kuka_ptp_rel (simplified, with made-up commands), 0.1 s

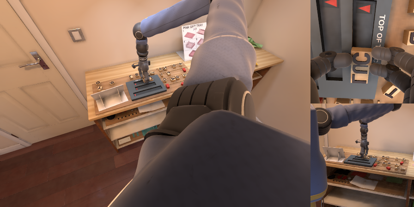R joints -37 104 14 105 -63 4 149, 569 -696 47, 1 0 -100, 80 -60 1, 28, tips 0 -27 159, 15 23 160, -15 23 160. Torso joints 737. Base. Head -59 51. Camera 93 -75 707, 32 -53 -78, -86 -52 0

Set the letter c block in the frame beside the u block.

PTP_REL {A1 -0.37, A2 0.10, A3 0.06, A4 -0.04, A5 0.31, A6 -0.03, A7 0.06}
GRIP(13.8)
